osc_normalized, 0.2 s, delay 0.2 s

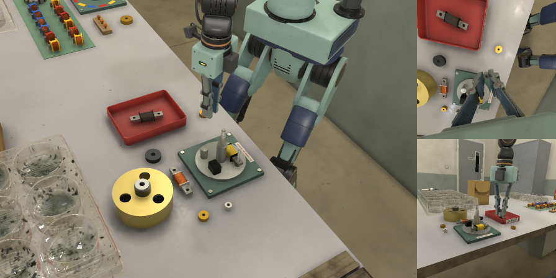R 443 27 91, 0 -1 -100, -100 -7 0, 14. Base. Camera 1084 451 755, -59 -39 -71, -59 80 5

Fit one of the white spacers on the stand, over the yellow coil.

[0.072, 0.158, 0.092, 0.001, 0.000, -0.255, 0.82, 0.000, 0.000, 0.000]
